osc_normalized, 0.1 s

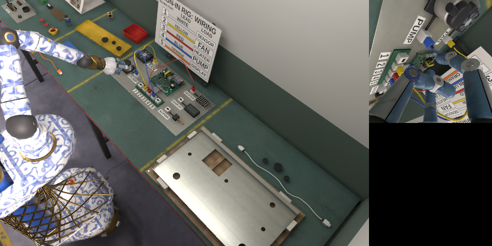R 624 113 914, 74 -12 -66, 67 10 73, 31, tips 0 29 102, 17 10 146, -20 11 147. Base. Camera 86 -948 2118, 37 41 -83, 74 -67 0

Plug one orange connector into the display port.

[-0.040, 0.013, 0.068, -0.087, 0.041, 0.038, 0.56, 0.000, 0.000, 0.000, 0.000, 0.000, 0.000, 0.000, 0.000, 0.000, 0.000, 0.000, 0.000]
